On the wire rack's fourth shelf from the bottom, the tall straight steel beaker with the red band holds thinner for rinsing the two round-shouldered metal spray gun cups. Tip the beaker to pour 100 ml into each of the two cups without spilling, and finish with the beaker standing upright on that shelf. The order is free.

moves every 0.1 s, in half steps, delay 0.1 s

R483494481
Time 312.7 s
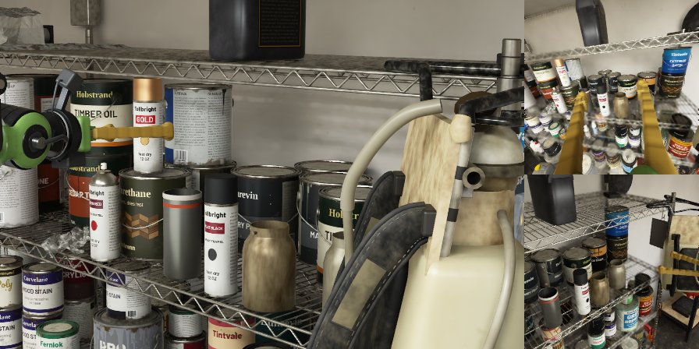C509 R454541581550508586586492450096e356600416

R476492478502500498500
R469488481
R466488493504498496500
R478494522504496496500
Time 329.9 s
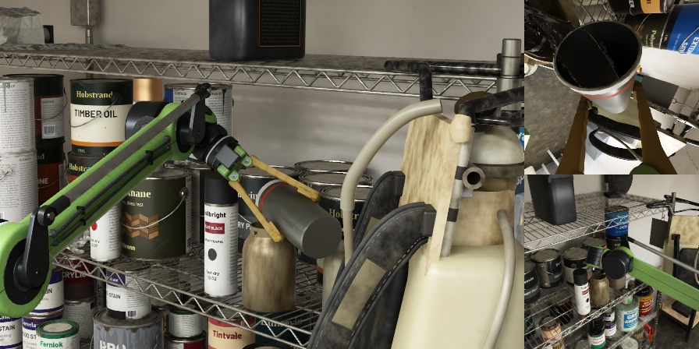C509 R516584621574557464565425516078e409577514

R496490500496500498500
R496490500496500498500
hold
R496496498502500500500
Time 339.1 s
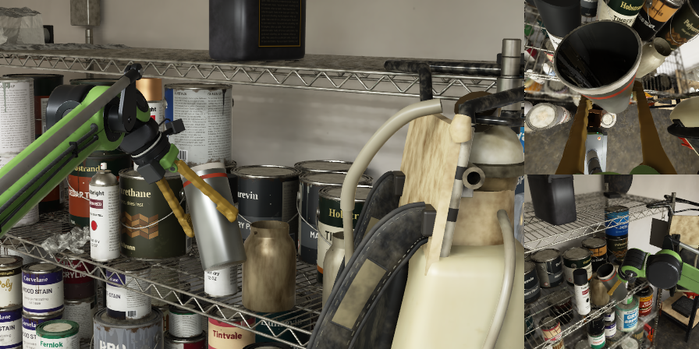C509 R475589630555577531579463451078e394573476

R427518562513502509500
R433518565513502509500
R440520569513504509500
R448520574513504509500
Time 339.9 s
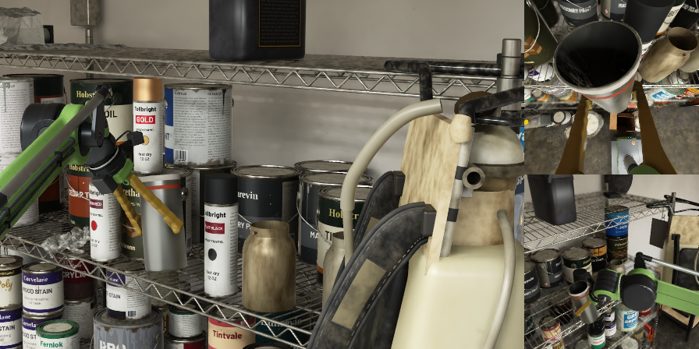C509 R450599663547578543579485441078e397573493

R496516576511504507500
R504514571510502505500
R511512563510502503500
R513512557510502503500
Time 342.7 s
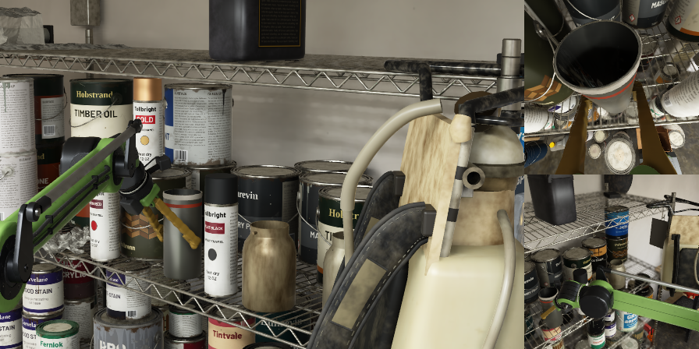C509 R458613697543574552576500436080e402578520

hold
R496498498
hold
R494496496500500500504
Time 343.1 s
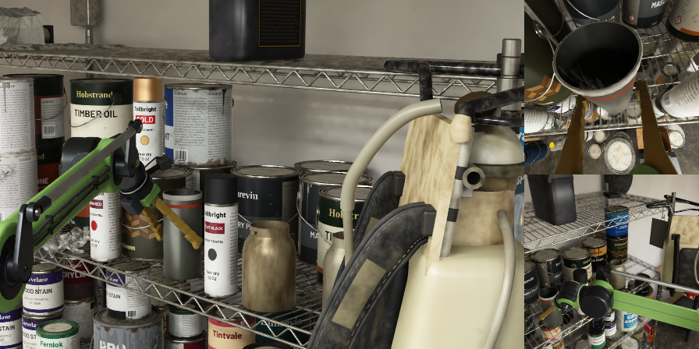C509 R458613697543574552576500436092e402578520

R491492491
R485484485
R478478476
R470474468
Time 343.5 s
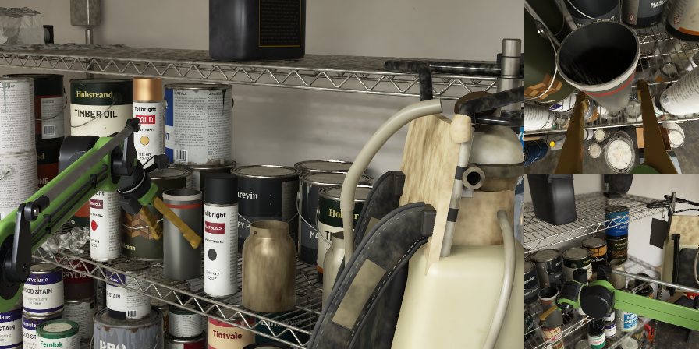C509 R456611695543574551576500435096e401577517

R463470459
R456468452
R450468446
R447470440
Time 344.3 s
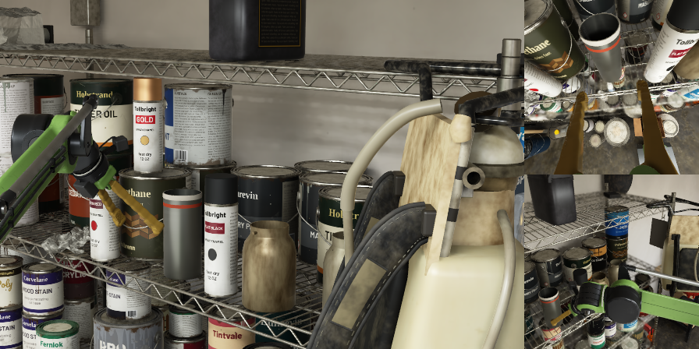C509 R437599672544574552576500436096e396573493

R447480440
R450482446
R458486452
R467490465
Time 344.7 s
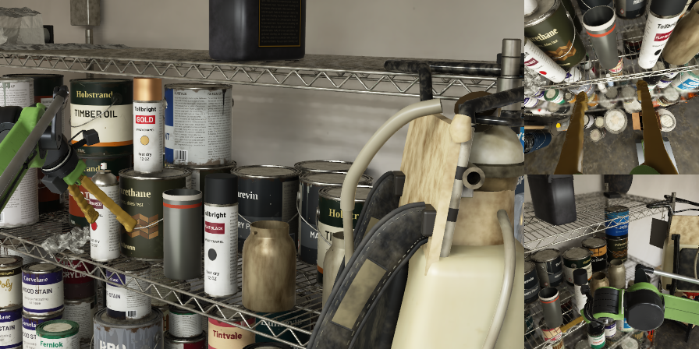C509 R426595659544574552576500436096e396572481

R478494476
R485496487
hold
hold
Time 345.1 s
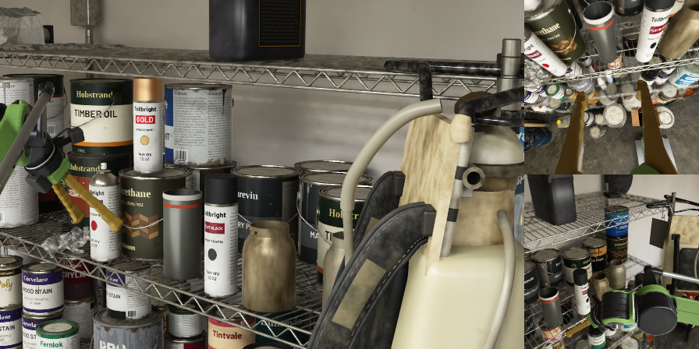C509 R423594655544574552576500436096e396572479

hold
hold
hold
hold
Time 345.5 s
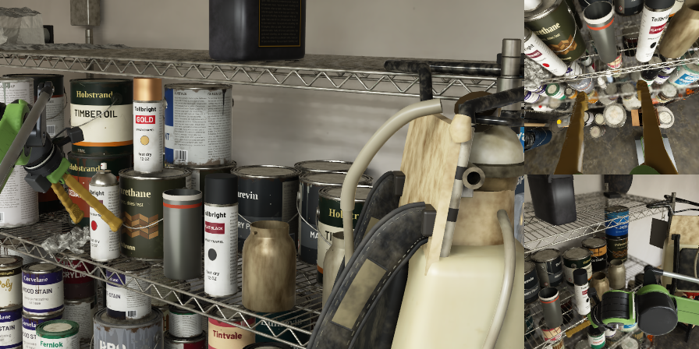C509 R423594655543574551576500436096e396572479

R496500498
hold
hold
hold
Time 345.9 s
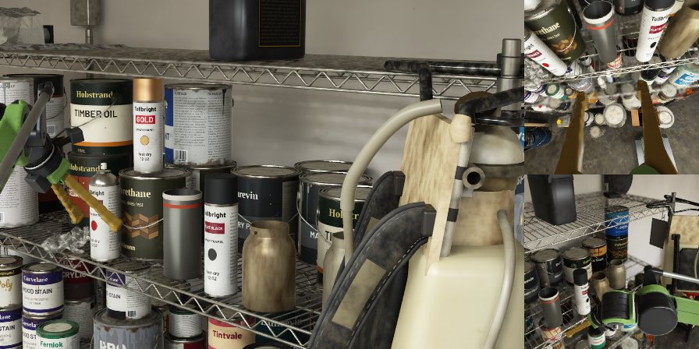C509 R423594655543574551576500436096e396572479

hold
hold
hold
hold
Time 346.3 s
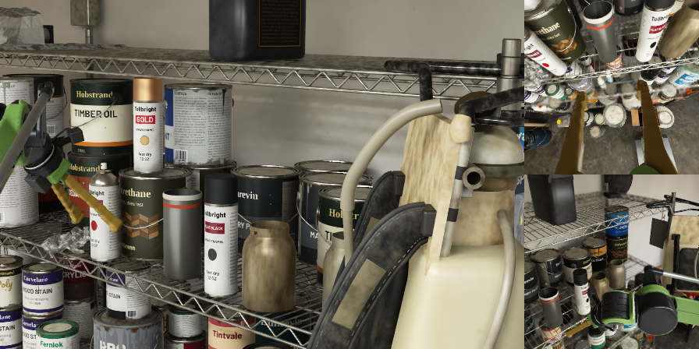C509 R423594655543574551576500436096e396572479

hold
hold
hold
hold
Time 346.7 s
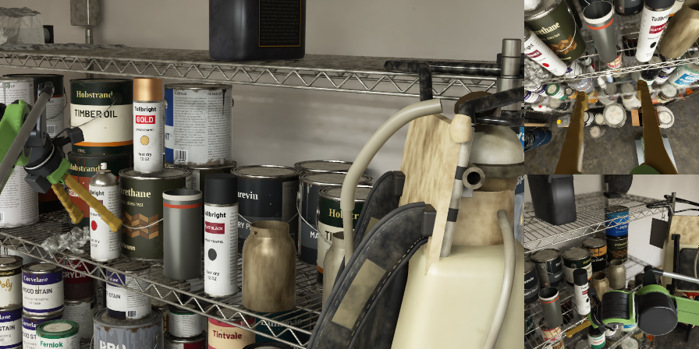C509 R423594655543574551576500436096e396572479

hold
hold
hold
hold
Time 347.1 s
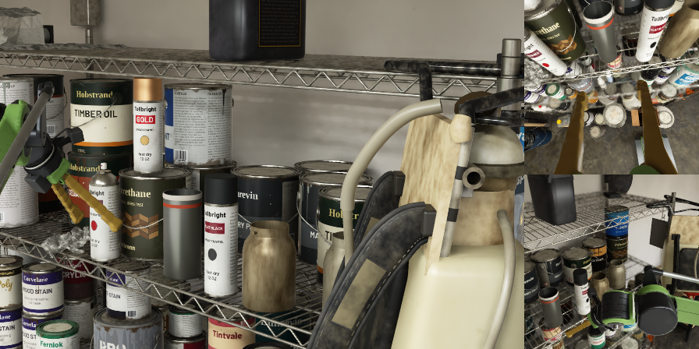C509 R423594655543574551576500436096e396572479

done
